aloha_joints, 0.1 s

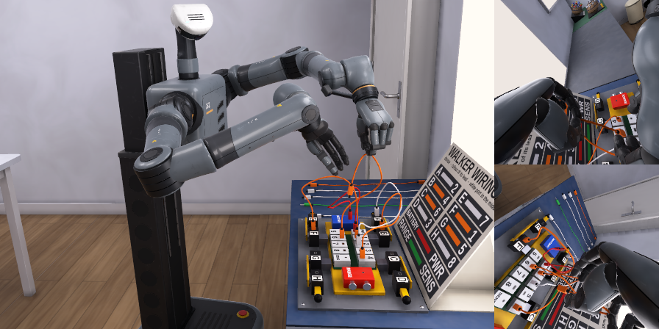R joints 23 74 -7 112 -87 70 108, 518 -227 251, 55 -15 -82, 1 98 -17, 30, tips 17 23 123, 26 70 124, 6 70 125, -15 70 121. L joints 107 18 -83 68 100 -51 15, 606 -224 290, 1 0 -100, -52 85 -1, 0, tips 17 -39 108, 24 -50 109, 6 -45 63, -14 -42 56. Torso joints 557. Base. Camera 609 -1358 623, -26 92 -30, 97 26 -5
[1.874, 0.321, -1.440, 1.189, 1.745, -0.888, 0.268, 0.00, 0.017, -0.039, 0.108, 0.024, -0.050, 0.109, 0.006, -0.045, 0.063, -0.014, -0.042, 0.056, 0.401, 1.293, -0.116, 1.954, -1.515, 1.225, 1.886, 0.32, 0.017, 0.023, 0.123, 0.026, 0.070, 0.124, 0.006, 0.070, 0.125, -0.015, 0.070, 0.121, 0.557, 0.000, 0.000, 0.000]

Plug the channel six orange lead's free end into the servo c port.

[1.874, 0.320, -1.440, 1.188, 1.745, -0.888, 0.268, 0.00, 0.019, -0.050, 0.102, 0.023, -0.039, 0.102, 0.006, -0.045, 0.064, -0.013, -0.042, 0.056, 0.449, 1.291, -0.146, 1.948, -1.530, 1.241, 1.893, 0.32, 0.016, 0.023, 0.124, 0.025, 0.071, 0.124, 0.006, 0.070, 0.124, -0.015, 0.070, 0.121, 0.557, 0.000, 0.000, 0.000]
